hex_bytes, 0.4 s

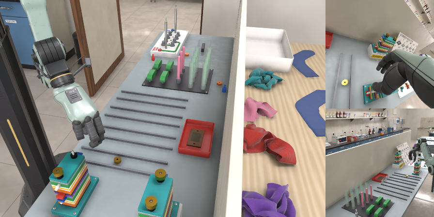R -221 535 599, 0 100 0, 63 0 -78, 42, tips 19 25 148, 31 87 150, 8 86 149, -13 48 79. Base. Camera 731, -1 59 81, 100 1 0

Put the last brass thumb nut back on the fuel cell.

9E17689328027F246FA2D800800800800800800800800800800800800800800800
